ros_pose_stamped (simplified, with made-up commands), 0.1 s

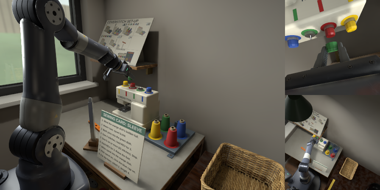R 599 136 307, 80 1 -60, -1 100 0, 29. Base. Camera -62 -491 520, 73 59 -33, 64 -77 4
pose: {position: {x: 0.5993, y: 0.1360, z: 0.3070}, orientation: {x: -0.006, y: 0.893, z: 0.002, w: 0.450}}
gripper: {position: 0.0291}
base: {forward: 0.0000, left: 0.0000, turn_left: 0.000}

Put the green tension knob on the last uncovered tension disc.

pose: {position: {x: 0.6097, y: 0.0945, z: 0.2955}, orientation: {x: -0.003, y: 0.893, z: -0.001, w: 0.450}}
gripper: {position: 0.0226}
